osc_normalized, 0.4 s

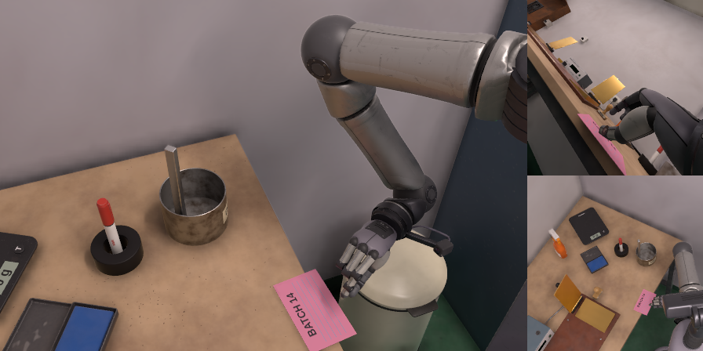R 248 -238 801, 74 21 -64, 62 18 77, 13, tips 12 21 105, 13 58 106, 5 36 63, -8 34 55. Camera 615 81 1525, -39 -58 -72, -83 55 0

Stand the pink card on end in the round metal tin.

[-0.052, -0.292, -0.096, 0.030, -0.091, 0.103, 0.67, 0.000, 0.000, 0.000, 0.000, 0.000, 0.000, 0.000, 0.000, 0.000, 0.000, 0.000, 0.000]
